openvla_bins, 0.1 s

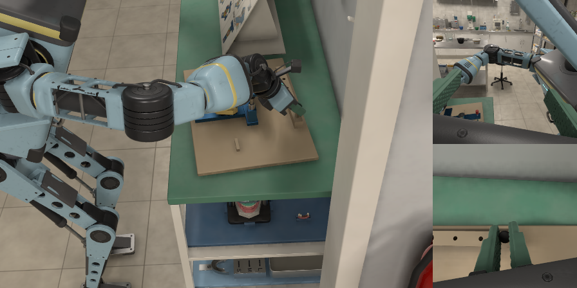R 209 -91 1393, 65 37 66, 33 65 -69, 12. L -146 -582 1369, -11 75 -65, -96 8 26, 110. Camera 990, -6 -71 -70

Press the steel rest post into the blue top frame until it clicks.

125 121 123 128 128 128 1 128 128 128 128 128 128 255
